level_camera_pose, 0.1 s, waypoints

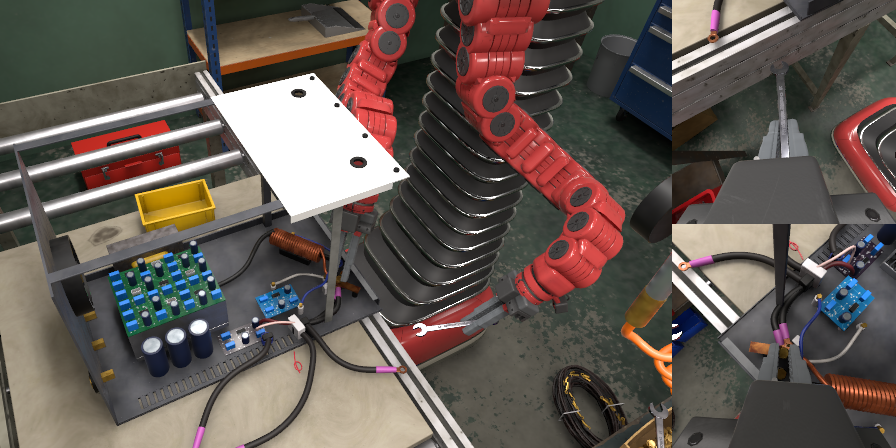R 58 849 688, -18 86 -47, -93 0 36, 12. L 311 894 608, -59 81 -3, -6 0 100, 9. Camera 916, 4 72 69, 100 -6 0
R515712422482586453407500536012 L578723402441581497494500600009

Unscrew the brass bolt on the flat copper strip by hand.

R514713422492587451401500516000 L578723402442581496494500600000
